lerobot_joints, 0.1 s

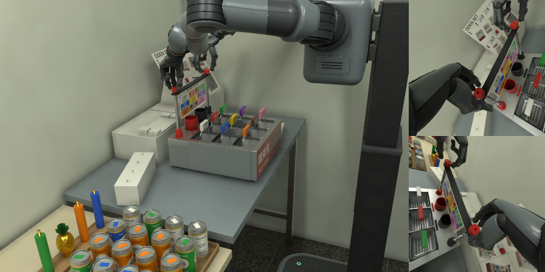R joints 56 79 -61 114 79 -46 13, 591 -207 331, -1 -1 -100, 78 63 -1, 33, tips 17 22 124, 26 71 125, 6 71 125, -13 40 66. L joints 91 64 -100 114 64 -37 51, 595 64 333, -1 1 -100, -82 57 1, 33, tips 17 -22 124, 26 -72 125, 6 -71 125, -13 -40 66. Torso joints 780. Base. Camera -81 1285 741, 39 -83 -40, -91 -40 -5
{"right_j1.pos": 55.6, "right_j2.pos": 78.5, "right_j3.pos": -60.8, "right_j4.pos": 114.3, "right_j5.pos": 79.0, "right_j6.pos": -46.4, "right_j7.pos": 12.5, "right_grip.pos": 34, "right_thumb_x.pos": 16.7, "right_thumb_y.pos": 21.9, "right_thumb_z.pos": 123.6, "right_index_x.pos": 25.7, "right_index_y.pos": 71.3, "right_index_z.pos": 124.6, "right_middle_x.pos": 5.6, "right_middle_y.pos": 71.3, "right_middle_z.pos": 124.5, "right_ring_x.pos": -13.1, "right_ring_y.pos": 40.2, "right_ring_z.pos": 66.2, "left_j1.pos": 90.9, "left_j2.pos": 63.6, "left_j3.pos": -99.6, "left_j4.pos": 113.9, "left_j5.pos": 63.7, "left_j6.pos": -37.5, "left_j7.pos": 50.6, "left_grip.pos": 35, "left_thumb_x.pos": 16.9, "left_thumb_y.pos": -21.7, "left_thumb_z.pos": 123.8, "left_index_x.pos": 25.8, "left_index_y.pos": -71.8, "left_index_z.pos": 124.7, "left_middle_x.pos": 5.6, "left_middle_y.pos": -71.3, "left_middle_z.pos": 124.7, "left_ring_x.pos": -13.1, "left_ring_y.pos": -40.0, "left_ring_z.pos": 66.3, "t1.pos": 780.1, "forward.pos": 0.0, "left.pos": 0.0, "turn_left.pos": 0.0}

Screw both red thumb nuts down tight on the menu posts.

{"right_j1.pos": 56.7, "right_j2.pos": 75.6, "right_j3.pos": -58.4, "right_j4.pos": 107.0, "right_j5.pos": 97.3, "right_j6.pos": -50.2, "right_j7.pos": -17.2, "right_grip.pos": 35, "right_thumb_x.pos": 16.6, "right_thumb_y.pos": 21.5, "right_thumb_z.pos": 123.6, "right_index_x.pos": 26.1, "right_index_y.pos": 70.7, "right_index_z.pos": 124.6, "right_middle_x.pos": 5.6, "right_middle_y.pos": 70.8, "right_middle_z.pos": 124.8, "right_ring_x.pos": -13.3, "right_ring_y.pos": 39.9, "right_ring_z.pos": 66.1, "left_j1.pos": 89.0, "left_j2.pos": 60.3, "left_j3.pos": -98.2, "left_j4.pos": 115.4, "left_j5.pos": 51.4, "left_j6.pos": -51.6, "left_j7.pos": 78.4, "left_grip.pos": 35, "left_thumb_x.pos": 16.4, "left_thumb_y.pos": -21.4, "left_thumb_z.pos": 123.1, "left_index_x.pos": 25.7, "left_index_y.pos": -71.9, "left_index_z.pos": 124.7, "left_middle_x.pos": 5.6, "left_middle_y.pos": -71.2, "left_middle_z.pos": 124.3, "left_ring_x.pos": -13.3, "left_ring_y.pos": -40.0, "left_ring_z.pos": 66.4, "t1.pos": 785.1, "forward.pos": 0.0, "left.pos": 0.0, "turn_left.pos": 0.0}
